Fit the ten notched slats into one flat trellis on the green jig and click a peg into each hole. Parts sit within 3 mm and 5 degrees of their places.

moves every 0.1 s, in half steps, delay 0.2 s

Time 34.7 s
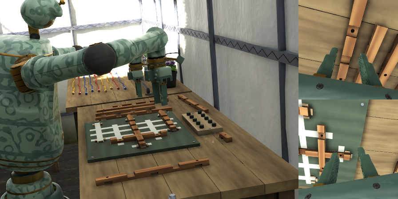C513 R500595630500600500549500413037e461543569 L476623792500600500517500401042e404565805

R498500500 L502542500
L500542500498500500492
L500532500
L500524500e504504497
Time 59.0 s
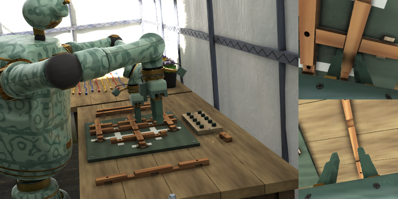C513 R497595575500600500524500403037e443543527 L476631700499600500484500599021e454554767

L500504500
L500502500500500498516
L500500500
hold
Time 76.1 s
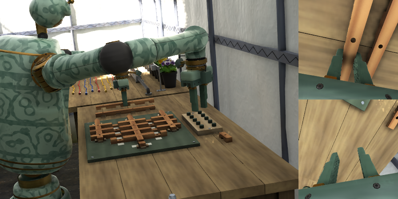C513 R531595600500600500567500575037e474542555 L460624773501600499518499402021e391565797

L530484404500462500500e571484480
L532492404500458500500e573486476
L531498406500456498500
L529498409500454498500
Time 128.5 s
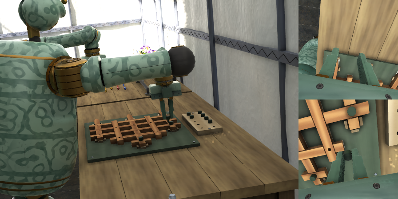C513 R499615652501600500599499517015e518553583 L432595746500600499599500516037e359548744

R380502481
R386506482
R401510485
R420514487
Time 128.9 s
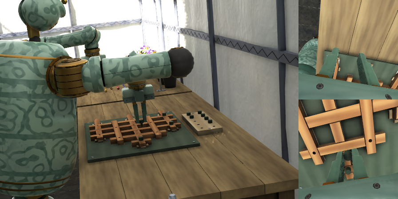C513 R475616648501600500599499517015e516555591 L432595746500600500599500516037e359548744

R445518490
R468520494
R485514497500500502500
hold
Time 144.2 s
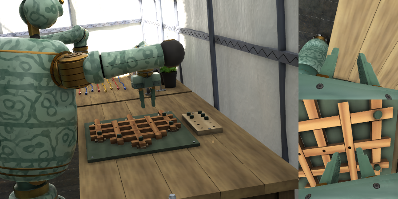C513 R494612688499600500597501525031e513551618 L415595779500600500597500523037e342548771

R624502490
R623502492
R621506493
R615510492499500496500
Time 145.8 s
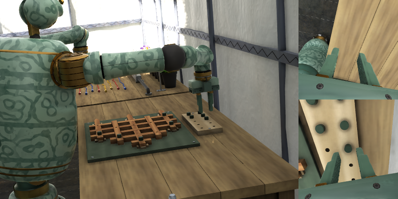C513 R544623685500600500597500525031e513556620 L415595779500600500597500523037e342548771

R500526500500500500500
R498518500
R498508498
hold
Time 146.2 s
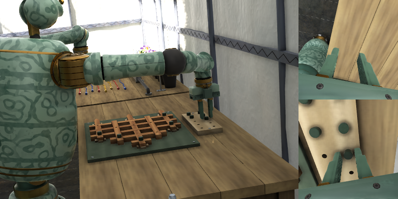C513 R544628685500600501597500525025e513559621 L415595779500600500597500523037e342548771

hold
R500498500500500500475
hold
hold
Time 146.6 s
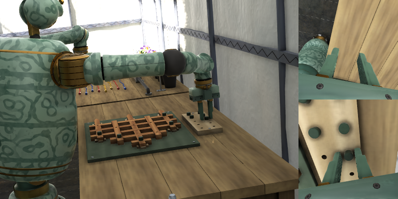C513 R544629685500600501597500525025e513559621 L415595779500600500597500523037e342548771

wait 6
R500500498
hold
R500498498
hold
R500496498
R498480498
R495460497
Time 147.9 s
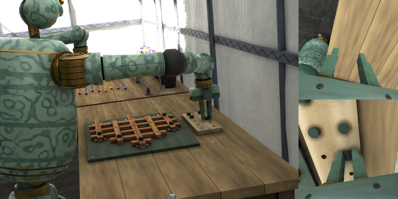C513 R544628685500600501597500525015e513559621 L415595779500600500597500523037e342548771

R472442483
R446438464
R419452442
R401474432
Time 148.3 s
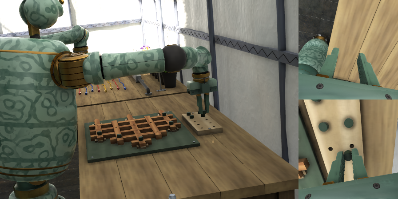C513 R539618681501600501597499525015e514553613 L415595779500600499597500523037e342548771

R392492427
R390498426
R392500425
R394502427
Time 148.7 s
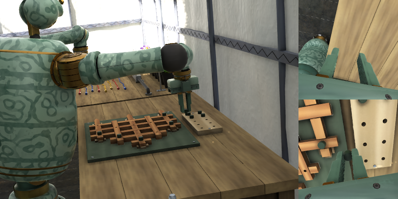C513 R518615667501600501597499525015e513552595 L415595779500600499597500523037e342548771

R406510435
R423514448
R448520463
R467522478
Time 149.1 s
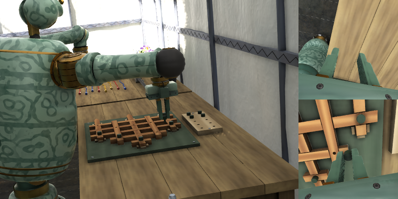C513 R499617654501600501597499525015e510554582 L415595779500600499597500523037e342548771

R484516489
hold
hold
R500498500
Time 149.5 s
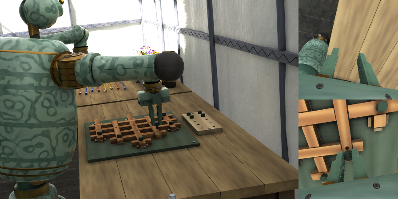C513 R494620651500600500597500525015e509555580 L415595779500600500597500523037e342548771

R500500500
R498506502
R496512503
R496518503
R498518500
hold
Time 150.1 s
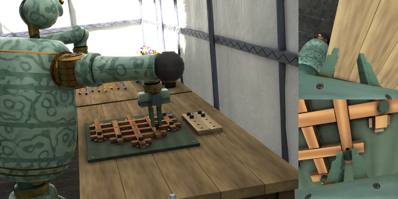C513 R494622651500600500597500525015e510556581 L415595779500600500597500523037e342548771

R500504498
hold
hold
R500510498
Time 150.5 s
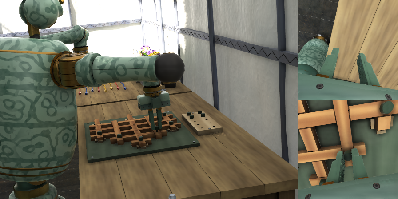C513 R494624651500600501597500525015e510557581 L415595779500600500597500523037e342548771

R500520498
R500526498
R500526498
R500522498
hold
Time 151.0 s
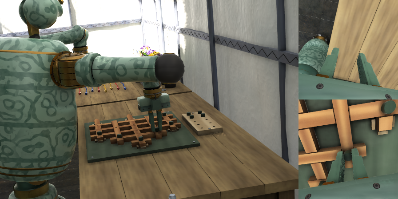C513 R494626651500600501597499525015e510558582 L415595779500600500597500523037e342548771

hold
R500510500
R500504500498500502516
R500502500
R500498500500500500500
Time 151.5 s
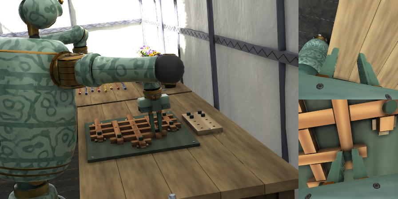C513 R494626651500600501597500525018e510558582 L415595779500600500597500523037e342548771

hold
hold
hold
R500482500
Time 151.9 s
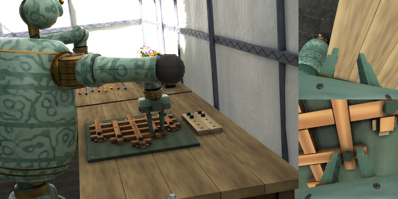C513 R494626651500600500597500525031e510558582 L415595779500600500597500523037e342548771

R503464504
R521452526
R543454553
R562466576e519478566
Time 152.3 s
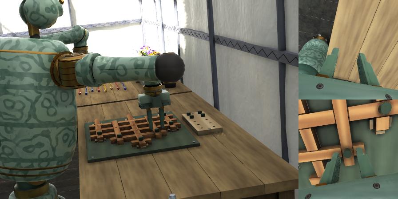C513 R496620653500600500597500525031e510556583 L415595779500600500597500523037e342548771

R572480588e518482582
R575492593e515488587
R575498591
R575502589
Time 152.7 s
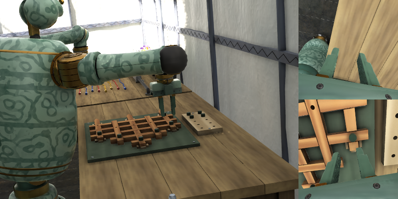C513 R510615671499600500597501525031e514552599 L415595779500600500597500523037e342548771

R572504588
R564510575
R551514561
R534518540
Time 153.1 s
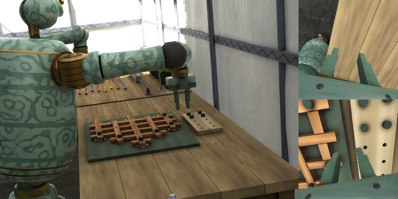C513 R525616689499600500597501525031e514552618 L415595779500600500597500523037e342548771

R521520524
R510514510
hold
R500500498500500498500
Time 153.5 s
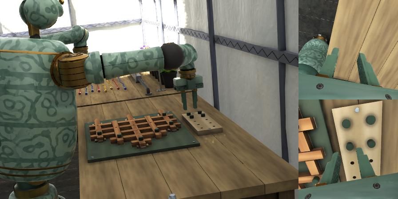C513 R530620695499600500597501525031e512554626 L415595779500600500597500523037e342548771

hold
R500502498
R500512500
R500524500
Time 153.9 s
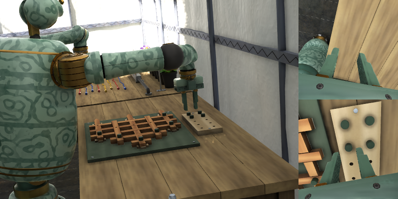C513 R530620695500600500597500525031e512554626 L415595779500600500597500523037e342548771

R500532498
R502532498502500500495
R502526498
R500518500
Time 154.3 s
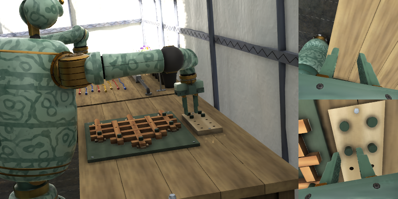C513 R530626695500600500597500525026e512558626 L415595779500600500597500523037e342548771

R498510500
hold
hold
R500498498500500500474
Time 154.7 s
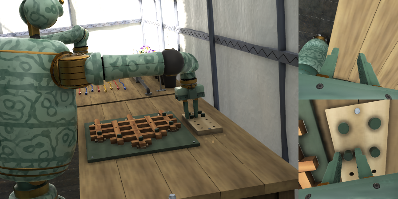C513 R530629695500600501597500525026e512559626 L415595779500600500597500523037e342548771

hold
hold
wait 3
R500480500
R496460499
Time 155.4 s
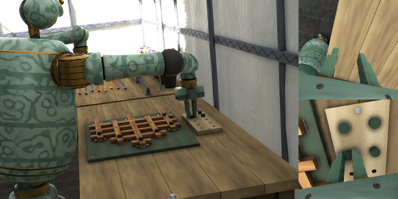C513 R530629695500600500597500525015e512559626 L415595779500600500597500523037e342548771

R472442493
R444438486
R413452480
R389472477
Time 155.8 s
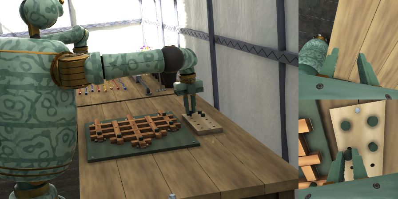C513 R527620694500600501597499525015e513554622 L415595779500600499597500523037e342548771

R380490472
R382500472
R396510478
R415514482
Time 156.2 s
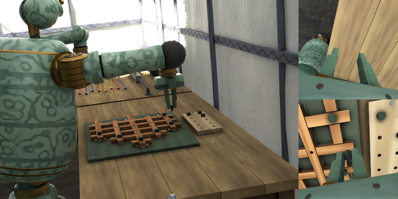C513 R505615689501600501597499525015e514552617 L415595779500600499597500523037e342548771

R440520487
R464522491
R483514495
hold
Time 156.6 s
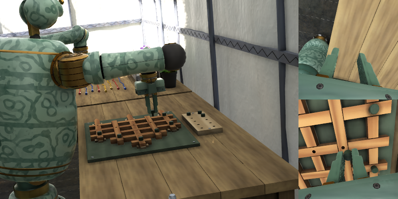C513 R490619686501600500597499525015e514555618 L415595779500600499597500523037e342548771

hold
R502508500
R502518500
R500522498
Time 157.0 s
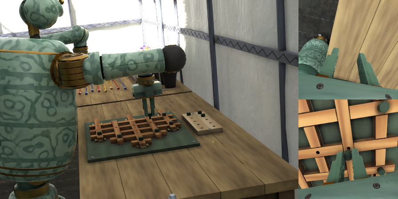C513 R488620685500600500597500525015e514555618 L415595779500600500597500523037e342548771

R500518498
R500510498
hold
hold
